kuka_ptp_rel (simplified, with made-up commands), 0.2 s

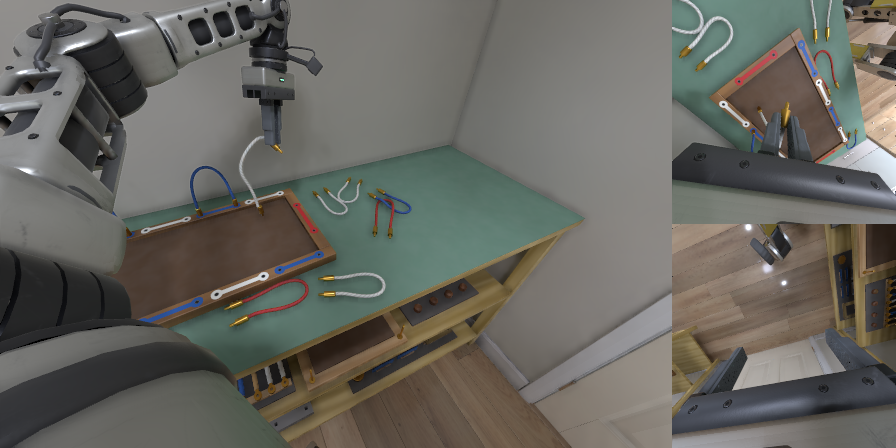R joints -3 135 6 132 -53 63 -109, 300 -290 1054, 0 0 -100, 56 83 0, 110. L joints 115 58 -108 62 -74 113 -68, 445 449 1090, -25 -9 -96, -93 -27 26, 11. Torso joints 419. Base. Head 35 41. Camera 108 49 1300, 61 44 -66, 58 -81 0

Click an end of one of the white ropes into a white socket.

R: PTP_REL {A1 0.05, A2 -0.01, A3 -0.03, A4 0.03, A5 -0.01, A6 0.00, A7 0.00}
L: PTP_REL {A1 0.35, A2 0.26, A3 -0.61, A4 -1.23, A5 -0.84, A6 0.99, A7 6.35}
L: GRIP(0.1)
